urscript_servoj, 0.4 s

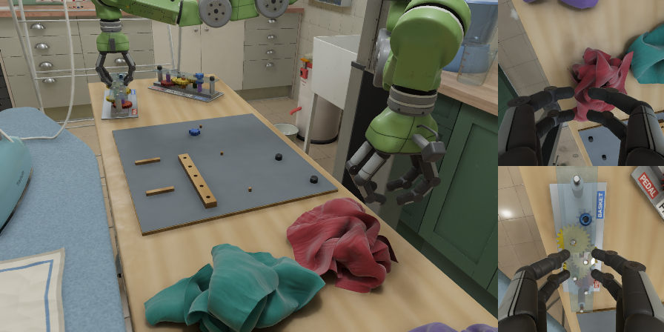R joints 13 55 13 36 47 -130 -138, 678 -339 80, 0 0 -100, -99 14 0, 31, tips 18 -23 146, 18 24 146, -18 24 146, -18 -26 147. L joints 49 -4 85 37 108 162 -140, 378 534 125, 0 0 -100, 95 -32 0, 17, tips 18 16 131, 18 -16 131, -18 -16 130, -18 16 130. Torso joints 700. Base. Camera 787 893 454, -37 -79 -49, -91 40 4
servoj([0.2332, 0.9543, 0.2223, 0.6301, 0.8205, -2.2700, -2.4171]) # right
rq_move(192) # right
set_thumb([0.018, -0.023, 0.146]) # right
set_index([0.018, 0.024, 0.146]) # right
set_middle([-0.018, 0.024, 0.146]) # right
set_ring([-0.018, -0.026, 0.147]) # right
servoj([0.8515, -0.0720, 1.4793, 0.6512, 1.8805, 2.8261, -2.4378]) # left
rq_move(221) # left
set_thumb([0.018, 0.016, 0.131]) # left
set_index([0.018, -0.016, 0.131]) # left
set_middle([-0.018, -0.016, 0.130]) # left
set_ring([-0.018, 0.016, 0.130]) # left
set_torso([0.700])
set_base([0.000, 0.000, 0.0000])

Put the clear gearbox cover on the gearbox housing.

servoj([0.2333, 0.9577, 0.2106, 0.6280, 0.8098, -2.2526, -2.4272]) # right
rq_move(222) # right
set_thumb([0.018, -0.017, 0.144]) # right
set_index([0.018, 0.012, 0.143]) # right
set_middle([-0.018, 0.012, 0.142]) # right
set_ring([-0.018, -0.011, 0.143]) # right
servoj([0.8511, -0.0711, 1.4782, 0.6512, 1.8804, 2.8259, -2.4373]) # left
